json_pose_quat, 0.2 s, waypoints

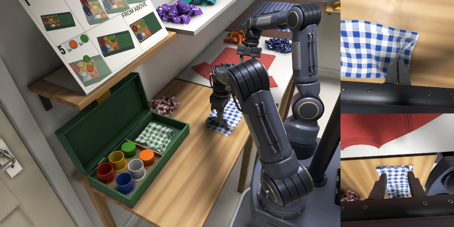R 371 -398 119, 0 44 -90, -100 -1 0, 41. L 376 -81 55, 0 -1 -100, -1 100 -1, 2. Base. Camera 93 744 802, 42 -65 -64, -87 -49 -8
{"right": {"position": [0.371, -0.398, 0.119], "rotation": [0.160, -0.691, 0.687, 0.160], "gripper": 0.041}, "left": {"position": [0.376, -0.081, 0.055], "rotation": [0.001, 0.004, -1.000, 0.003], "gripper": 0.002}, "base": [0.000, 0.000, 0.000]}

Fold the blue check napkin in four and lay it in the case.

{"right": {"position": [0.371, -0.397, 0.119]}, "left": {"position": [0.377, -0.097, 0.069], "rotation": [0.001, 0.003, -1.000, 0.003], "gripper": 0.005}}
